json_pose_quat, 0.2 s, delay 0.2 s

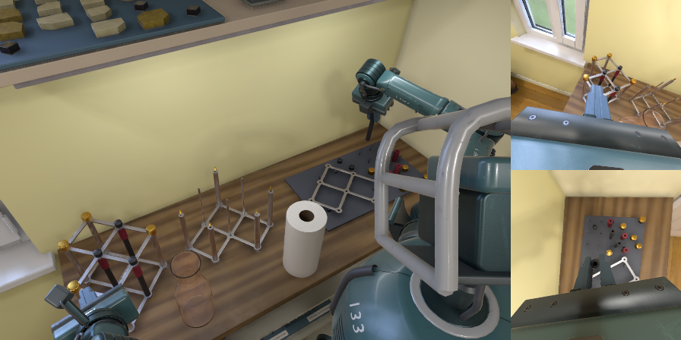R 299 -688 243, -10 -43 -90, -97 23 -1, 14. L 537 205 317, 82 -30 -49, -34 -94 1, 0. Base. Camera 123 308 906, 38 -62 -69, -85 -52 -1
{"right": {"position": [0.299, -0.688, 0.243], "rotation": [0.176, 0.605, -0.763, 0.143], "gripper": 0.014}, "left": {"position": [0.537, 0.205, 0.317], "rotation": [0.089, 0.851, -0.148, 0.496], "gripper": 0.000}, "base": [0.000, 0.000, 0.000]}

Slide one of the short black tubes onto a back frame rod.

{"right": {"position": [0.347, -0.592, 0.253], "rotation": [0.166, 0.656, -0.721, 0.150], "gripper": 0.007}}
